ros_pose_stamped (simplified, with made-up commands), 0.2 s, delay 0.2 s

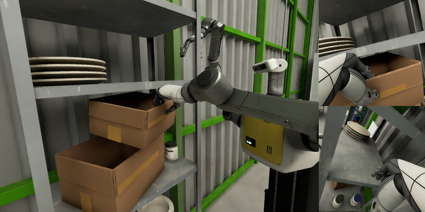R 292 -358 624, 8 7 -99, 100 2 8, 104, tips 9 -10 133, 25 112 135, 7 113 135, -11 113 131. L 586 4 371, 8 -66 -75, -68 51 -53, 5, tips 16 -35 134, 24 -58 136, 6 -55 135, -11 -54 131. Camera 747 580 479, -23 -96 -16, -97 24 -4
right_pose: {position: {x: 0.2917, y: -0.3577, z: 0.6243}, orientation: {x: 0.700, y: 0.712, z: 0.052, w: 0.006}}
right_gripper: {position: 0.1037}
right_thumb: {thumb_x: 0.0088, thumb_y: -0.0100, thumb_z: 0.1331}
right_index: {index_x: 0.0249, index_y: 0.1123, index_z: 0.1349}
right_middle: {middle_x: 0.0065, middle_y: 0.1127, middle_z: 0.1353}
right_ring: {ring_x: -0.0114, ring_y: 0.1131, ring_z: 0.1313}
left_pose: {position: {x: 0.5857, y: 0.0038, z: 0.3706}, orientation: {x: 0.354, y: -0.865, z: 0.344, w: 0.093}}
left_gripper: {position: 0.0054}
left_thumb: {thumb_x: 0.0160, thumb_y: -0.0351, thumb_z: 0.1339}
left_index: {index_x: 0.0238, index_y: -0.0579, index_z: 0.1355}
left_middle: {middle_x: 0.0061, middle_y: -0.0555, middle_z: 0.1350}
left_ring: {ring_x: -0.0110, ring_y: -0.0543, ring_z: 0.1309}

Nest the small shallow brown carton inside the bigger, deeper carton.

right_pose: {position: {x: 0.2933, y: -0.3582, z: 0.6240}, orientation: {x: 0.700, y: 0.713, z: 0.052, w: 0.006}}
left_pose: {position: {x: 0.6335, y: -0.0348, z: 0.3431}, orientation: {x: 0.339, y: -0.869, z: 0.352, w: 0.083}}
left_gripper: {position: 0.0000}
left_thumb: {thumb_x: 0.0120, thumb_y: -0.0541, thumb_z: 0.1268}
left_index: {index_x: 0.0221, index_y: -0.0457, index_z: 0.1305}
left_middle: {middle_x: 0.0059, middle_y: -0.0514, middle_z: 0.1329}
left_ring: {ring_x: -0.0110, ring_y: -0.0531, ring_z: 0.1306}
